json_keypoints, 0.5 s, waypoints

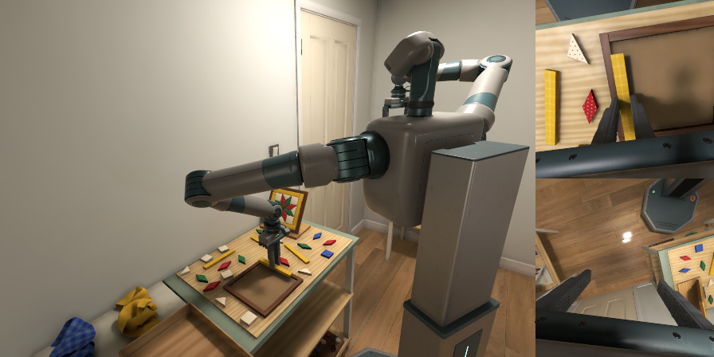R 489 -410 532, 0 0 -100, 0 100 0, 128. L 401 328 53, -1 0 -100, -42 91 0, 22. Base. Camera -470 687 763, 88 -36 -32, -39 -92 -6
{"right": {"points": [489.1, -409.5, 651.6, 488.9, -483.5, 531.6, 489.0, -335.5, 531.5]}, "left": {"points": [401.4, 327.9, 173.2, 391.8, 347.1, 53.3, 409.5, 309.1, 53.1]}, "base": [0.0, 0.0, 0.000]}

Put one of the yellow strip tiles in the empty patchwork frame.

{"right": {"points": [489.2, -409.7, 651.5, 489.0, -483.7, 531.5, 489.1, -335.7, 531.5]}, "left": {"points": [402.7, 327.9, 158.7, 397.7, 337.1, 38.7, 406.2, 319.0, 38.6]}, "base": [0.4, 0.4, -0.001]}
